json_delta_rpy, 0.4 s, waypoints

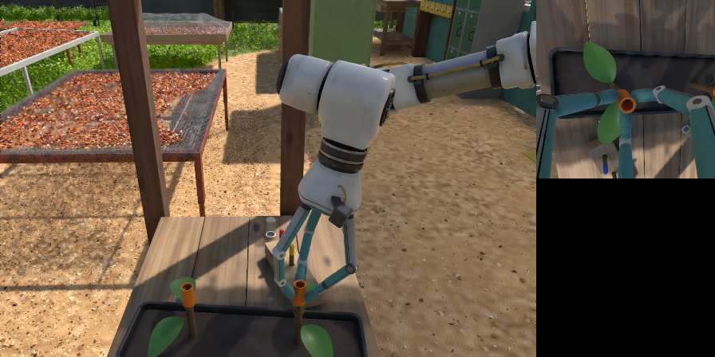R 517 -60 962, 23 8 -97, 80 -59 14, 14, tips 0 -15 199, 12 7 199, -10 6 200. Base. Camera 595 392 1390, -6 -88 -47, -100 7 0

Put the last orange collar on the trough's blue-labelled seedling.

{"arm": {"position": {"x": 0.7, "y": -0.2, "z": -12.6}, "grip": 0.00, "thumb": {"thumb_x": 0.0, "thumb_y": 8.2, "thumb_z": -2.6}, "index": {"index_x": -10.1, "index_y": -7.4, "index_z": -3.9}, "middle": {"middle_x": 9.4, "middle_y": -6.5, "middle_z": -3.5}}, "base": {"forward": 0.0, "left": 0.1, "turn_left": 0.0}}
